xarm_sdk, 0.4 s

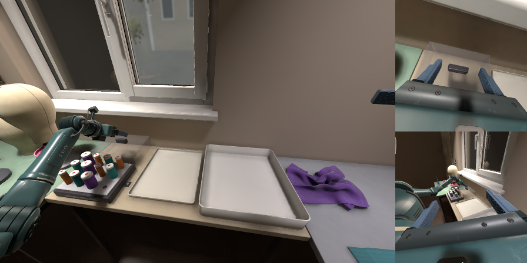R 235 -274 430, 58 81 -7, 81 -57 17, 110. L 733 341 149, 74 -19 -64, -24 -97 0, 86. Base. Camera 119 -9 493, 86 -9 -50, -10 -99 0
right.set_servo_cartesian([234.9, -274.2, 429.7, 112.7, -79.5, 122.0])
right.set_gripper_position(850)
left.set_servo_cartesian([733.2, 340.7, 148.8, 179.6, -50.2, -13.6])
left.set_gripper_position(663)
base.move(0.0, 0.0, 0.0)

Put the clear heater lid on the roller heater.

left.set_servo_cartesian([736.9, 340.4, 138.1, 179.7, -50.2, -13.7])
base.move(0.1, 0.0, 0.0)
